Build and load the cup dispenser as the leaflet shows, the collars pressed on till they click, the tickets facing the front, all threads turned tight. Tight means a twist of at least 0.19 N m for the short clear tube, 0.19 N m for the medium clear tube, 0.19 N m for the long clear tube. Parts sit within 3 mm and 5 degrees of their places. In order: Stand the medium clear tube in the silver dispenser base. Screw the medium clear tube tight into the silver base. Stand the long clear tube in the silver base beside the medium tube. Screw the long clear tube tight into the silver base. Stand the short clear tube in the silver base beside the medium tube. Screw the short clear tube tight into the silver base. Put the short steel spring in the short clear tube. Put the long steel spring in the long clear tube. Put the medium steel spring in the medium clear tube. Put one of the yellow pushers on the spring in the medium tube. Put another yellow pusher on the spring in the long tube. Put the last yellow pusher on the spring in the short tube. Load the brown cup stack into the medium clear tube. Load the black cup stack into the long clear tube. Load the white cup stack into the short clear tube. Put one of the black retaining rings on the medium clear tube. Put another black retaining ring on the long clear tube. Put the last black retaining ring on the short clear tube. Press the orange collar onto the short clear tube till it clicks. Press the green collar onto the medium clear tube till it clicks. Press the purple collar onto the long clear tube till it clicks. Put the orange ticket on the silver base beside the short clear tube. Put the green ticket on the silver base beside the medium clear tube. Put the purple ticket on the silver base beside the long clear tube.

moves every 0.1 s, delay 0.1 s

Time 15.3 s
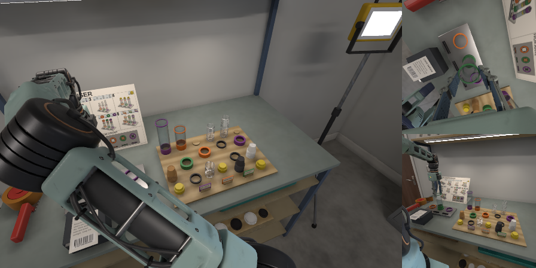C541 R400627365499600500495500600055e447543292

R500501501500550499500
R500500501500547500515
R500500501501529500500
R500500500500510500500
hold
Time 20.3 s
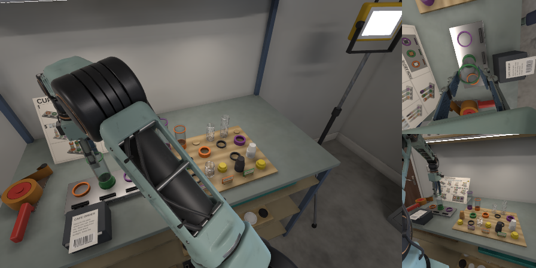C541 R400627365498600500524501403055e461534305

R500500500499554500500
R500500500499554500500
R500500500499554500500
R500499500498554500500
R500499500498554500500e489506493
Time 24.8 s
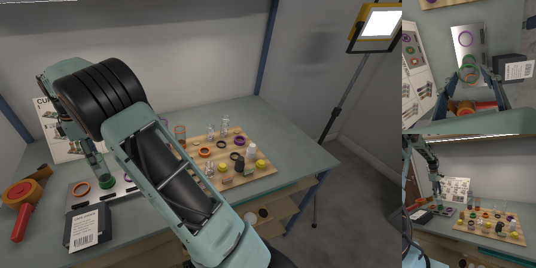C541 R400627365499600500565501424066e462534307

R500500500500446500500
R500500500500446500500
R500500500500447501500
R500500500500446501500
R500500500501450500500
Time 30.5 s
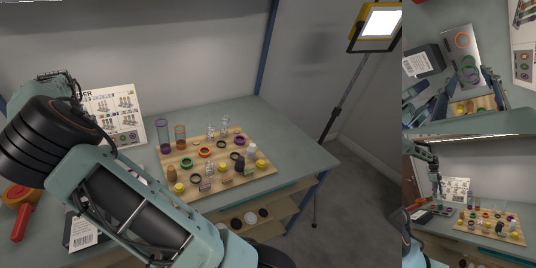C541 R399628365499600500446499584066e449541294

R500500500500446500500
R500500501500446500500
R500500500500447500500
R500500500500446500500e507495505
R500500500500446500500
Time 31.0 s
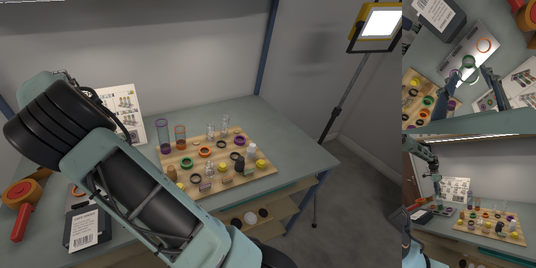C541 R399628365499600500400499498066e453538298

R500500499500446501500
R500500500500446501500
R500500500501446500500
R500500500501447500500
R500500500500446500500e506498506
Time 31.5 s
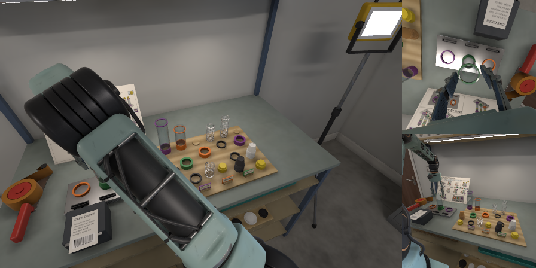C541 R399628365499600500449499414066e458535303

R500500500500445500500
R499501499500446500500
R500500500500446500500
R500500501500445500500
R500500500501446500500
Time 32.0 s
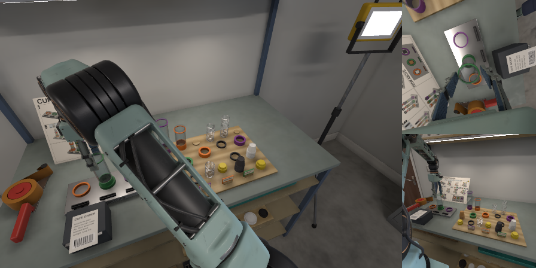C541 R399628365499600499548500412066e462535307

R500500500501446501500
R500499500500447500500e507500507
R501500500500446500500
R500501499500446500500
R500500500500446500500
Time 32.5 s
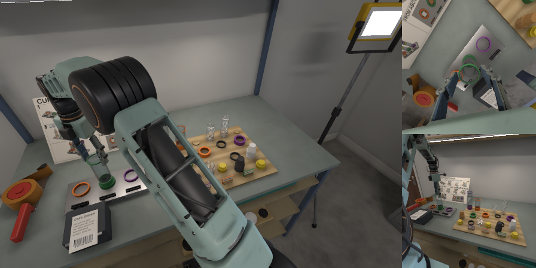C541 R400628365499600500600501496066e466534312

R500500501500459500500
R500500501500480500500
R500500500
hold
hold
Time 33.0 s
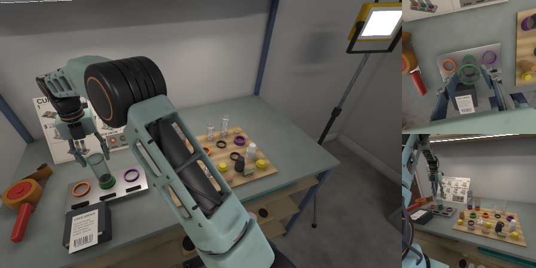C541 R399628365499600500590501543066e468535314

R500500500500500500478
hold
hold
hold
hold
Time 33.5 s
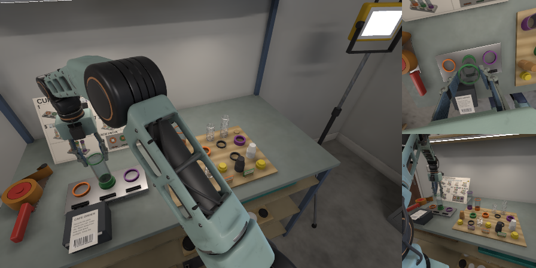C541 R400628365499600500590501543055e468535314

hold
R500500500500513501500
R500500500500534501500e494498492
R500500500500548500500
R499500500500554500500
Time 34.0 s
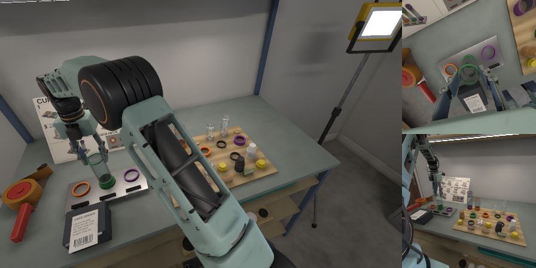C541 R400628366499600500600501501055e466534311

R500500500500554500500
R500500500500553500500
R499500500500553500500
R499500500500554500500
R499500500500553500500
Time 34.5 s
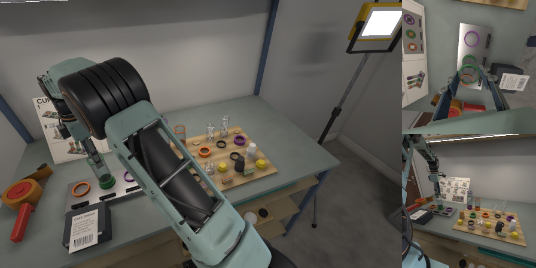C541 R400628365499600500552500415055e462534307

R499500500500553500500e490502489
R499500500499554500500
R499500500499554500500
R499500500499554500500
R499500500499554500500
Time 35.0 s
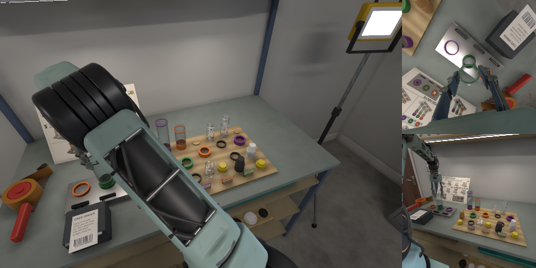C541 R400628365499600500455500410055e457535302

R499500500499554500500
R499500500499553501500e491504492
R499500501499553501500
R499499501499553501500
R500499501500555501500
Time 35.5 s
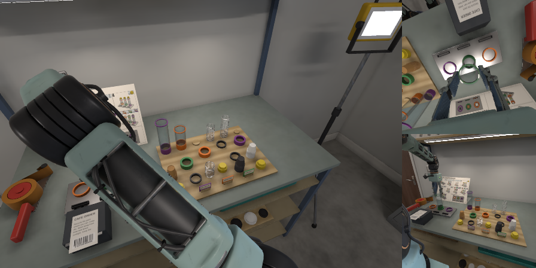C541 R400629365499600499400499490055e453538298

R500499501500554501500
R500499501500548501500
R500499501500540500500e493505493
R500499501500535500500
R500499500500533500500
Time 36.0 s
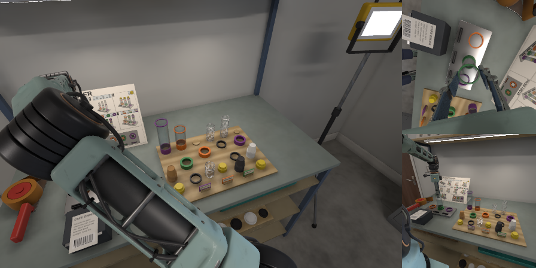C541 R400629365499600499427499569055e449541295

R500499500500524500500
R500499500500511500500
hold
R500499501500501500500
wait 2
R500499500500510500500
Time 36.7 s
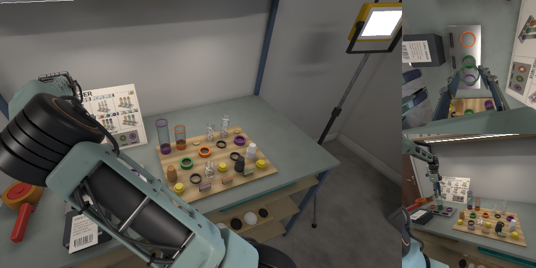C541 R399629365498600499444500583055e448541294

R500499500500518500500
R500499500500513500500
hold
hold
hold
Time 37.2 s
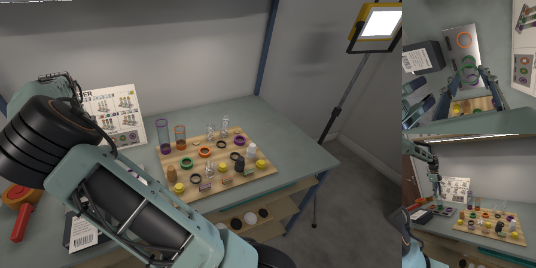C541 R400629365498600500458500591055e448542293

hold
R500498501
hold
hold
R500498500500508500500
R500498500500513500500
R500498501500510500500
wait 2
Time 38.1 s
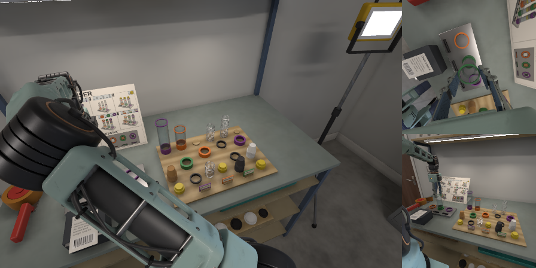C541 R400629365498600500469500595055e448542293

R500498500500501500512
hold
hold
R501500500
hold
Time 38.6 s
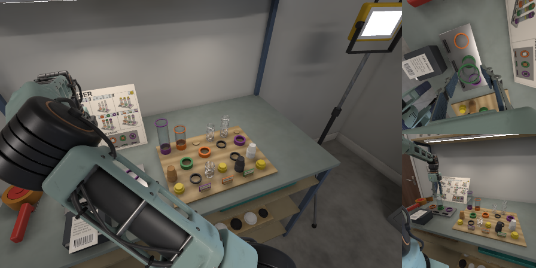C541 R400628365498600500469500595067e448542293

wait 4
R500501500
R500502500
hold
hold
hold
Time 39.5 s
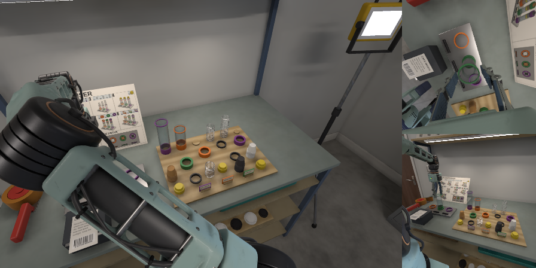C541 R400629365498600500470500595067e448542293

R500487500
R501475501500500500496
R507466505501498499500
R514466511502495497500
R523475520504490495500e505496504
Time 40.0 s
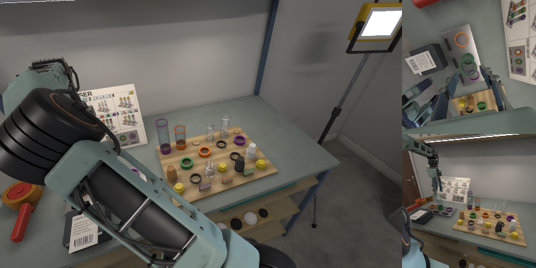C541 R403616368500600502466499594063e451538294

R531487527505486493500
R533497529506484492500
R532500528507484492500
R530501525507484492500
R528502524507484492500
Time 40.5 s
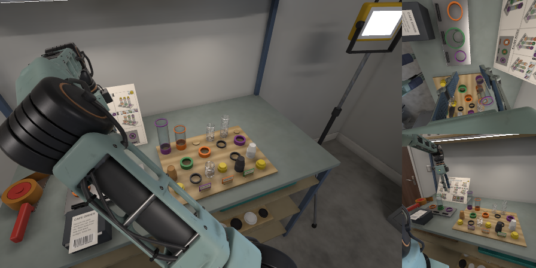C541 R419613383511598515440495580063e453536295

R528502525507484492500
R529502525507485492500
R529501525507485492500
R529502526507484493500
R531503526506485493500e504495499
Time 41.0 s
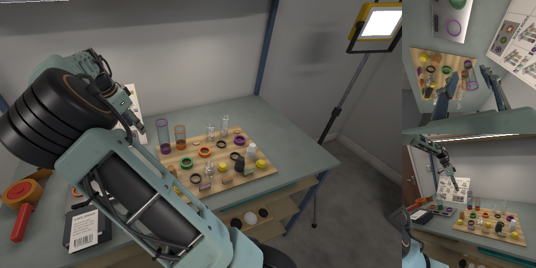C541 R435614397518593532419496558063e456533295

R531504526506486493500
R527508524505488494500
R522511519504492496500
R515514513502496498500
R507513506501498499500
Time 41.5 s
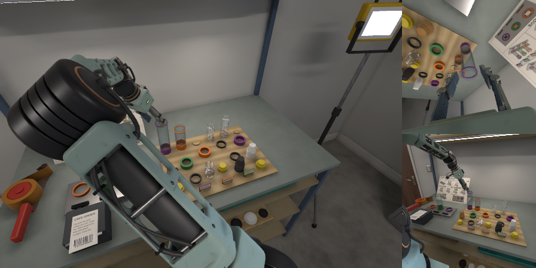C541 R448619408519589542409500542063e457532297

R503508503
hold
hold
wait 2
R501510502
R502521504
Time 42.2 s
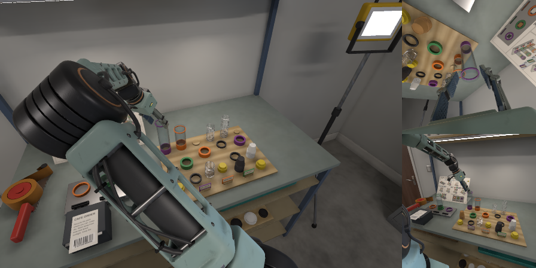C541 R449621409519588543409500541063e457534299

R503526506
R503526507
R504523507
R502519506
R502515504
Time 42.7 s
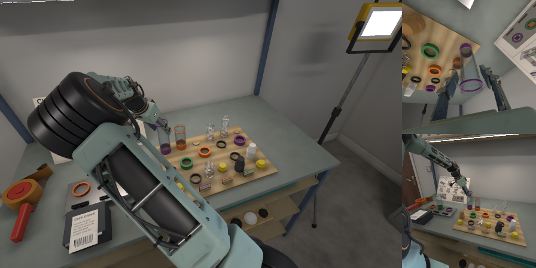C541 R450635412520589542409500541063e455540304

R502512503
R501507502
hold
R500499500
R500499500500500500476
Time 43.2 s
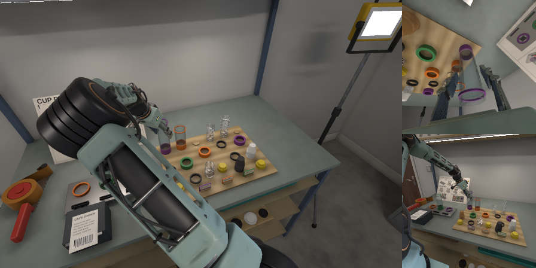C541 R451639414519588542409500541063e454541305

hold
hold
hold
hold
hold
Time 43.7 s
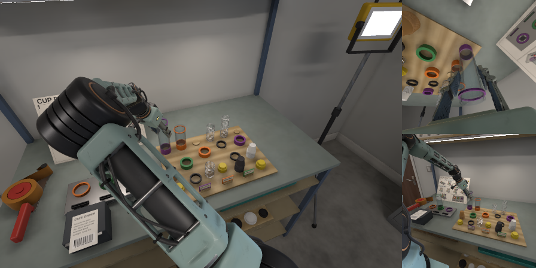C541 R451639414519588542409500541050e454541305

R500491500
R500481499
R497473495500496500500
R493473490500491500500
R488479484500487500500
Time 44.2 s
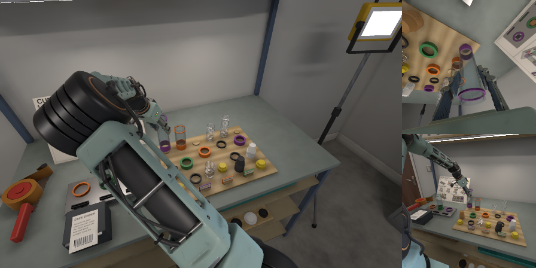C541 R450630412517588543407500537050e458535301

R486489480500484500500
R485496479500482500500
R485499480500482500500
R486501482499483500500
R487502482499483500500
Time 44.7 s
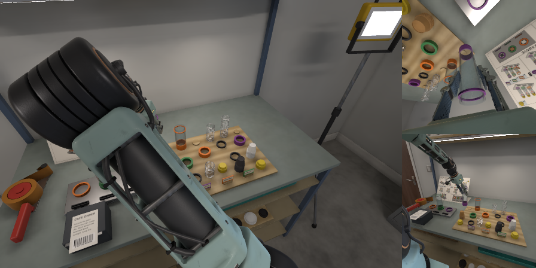C541 R442626402503588547400500507050e466524294

R488502483499482500500
R487501482499482500500
R487501482499482501500
R487502482500483501500
R487502482500482500500
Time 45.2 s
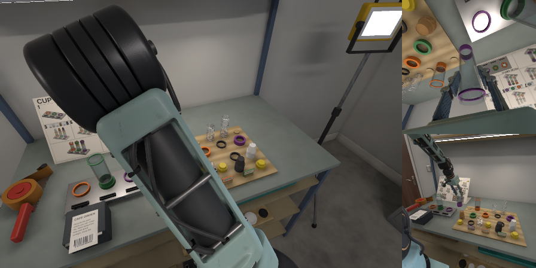C541 R435627392487588545404500473050e476517293

R486501481499482500500
R485501480499482500500
R485502478500483500500
R484502477500484501500
R484501478500486501500
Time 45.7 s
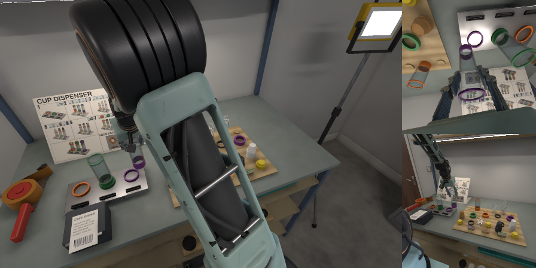C541 R428628381474588539418500443050e485513294

R487501481499492500500
R490502485
R494501492
hold
hold
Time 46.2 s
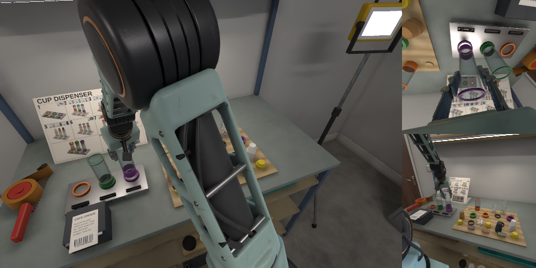C541 R422629373470588536424500435050e485512293

hold
hold
R500505500501500500500
R501510501
R501509501501500500500
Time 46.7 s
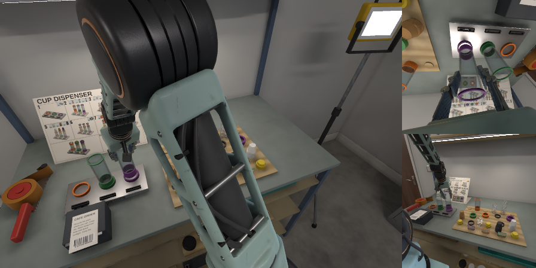C541 R422631374470588536424500435050e484513294

R500506500
hold
hold
hold
R500501499
R500501498
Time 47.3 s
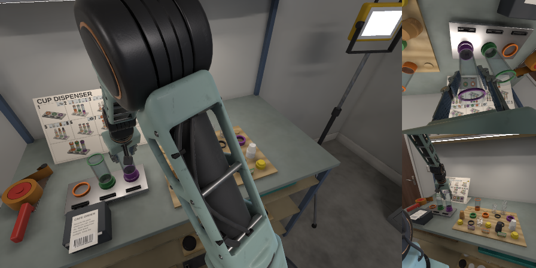C541 R422632374470588537424501435050e484513294

hold
R500501498
R500500500
R500500500
hold
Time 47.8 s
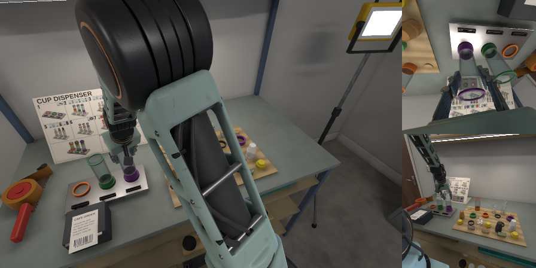C541 R422633373470588537424500435050e484513294

hold
R500500500500500500520
hold
hold
hold
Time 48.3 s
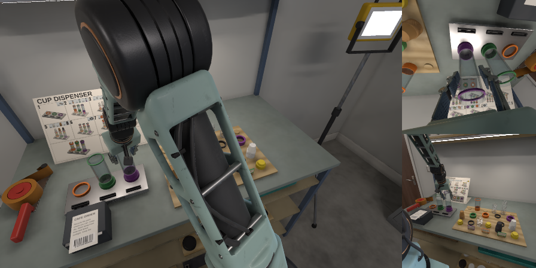C541 R422633373470588537424500435069e484513294

hold
hold
R500496501497500498500
R500490502492500494500
R499486502489500491500e487507502
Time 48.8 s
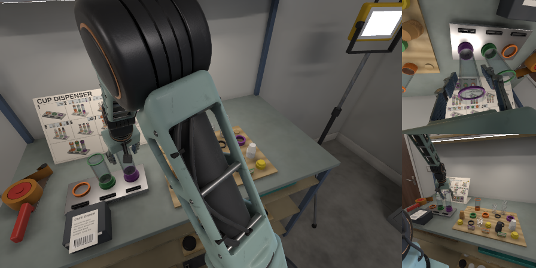C541 R422631374473591532424500435070e483514295

R499485502488500490500
R499485501487500489500
R500484502487500489500
R499485501488500489500
R499485501488501490500
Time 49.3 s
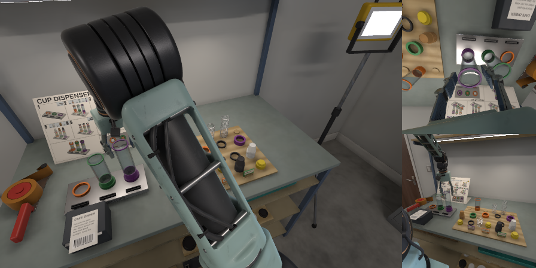C541 R422622374493599509424500435070e474521300

R500488501490501492500
hold
hold
hold
hold
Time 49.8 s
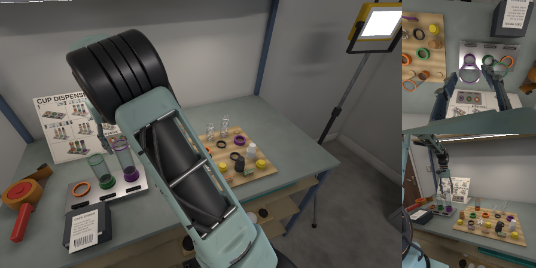C541 R422619375500600500423500436070e471525305

R499500499500500500478
R499500498500503500500
R500500499500520500500
R500500500500539501500
R500500500500548500500
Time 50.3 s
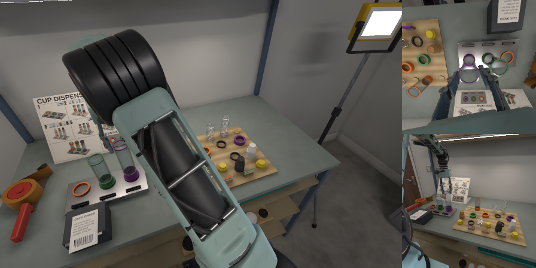C541 R422619374500600500408500461056e470525304

R500500500500549500500
R500500500500549501500
R500500500500549500500
R500500500500548500500e489504492
R500500500500548500500
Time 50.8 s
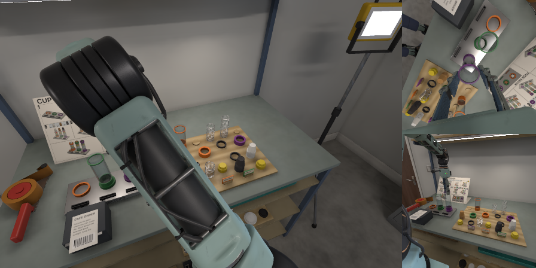C541 R422619374500600500414500551055e465527300

R500500500501548500500
R501500500501549500504
R501500500501549500500
R501500500501550500500
R501500500501549500500
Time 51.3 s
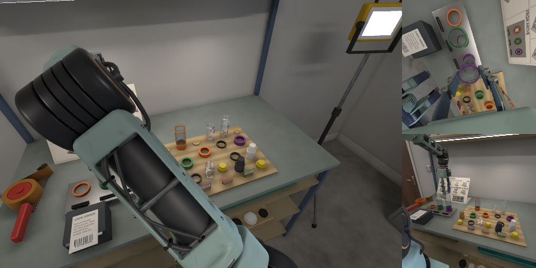C541 R422619374500600500488500599055e460530297

R501500500501549500500
R501500500501549500500e488508492
R501499500501545500514
R500499500500528500500
R500499500500510499500
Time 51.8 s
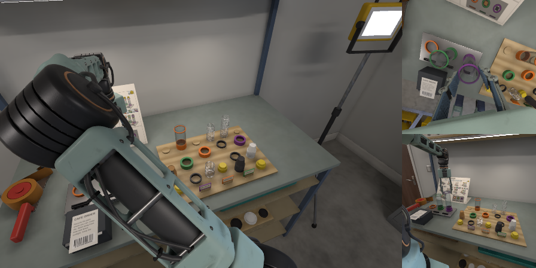C541 R422619374499600500563501578064e455533294

R500501500
R499501499501496500500
R500500499501477500500
R500500500500457500500
R501500501500448500500
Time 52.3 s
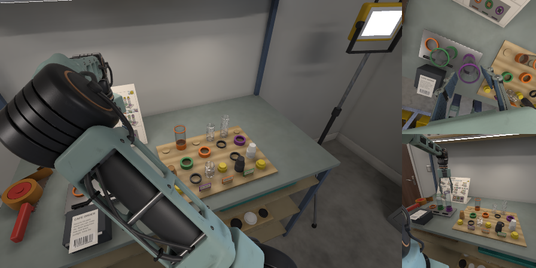C541 R422619374500600500535500594070e457532295

R501500501500446500500
R500500500500446500500
R499500500500445500500
R500500500500446500500e508496506
R500500500500446500500
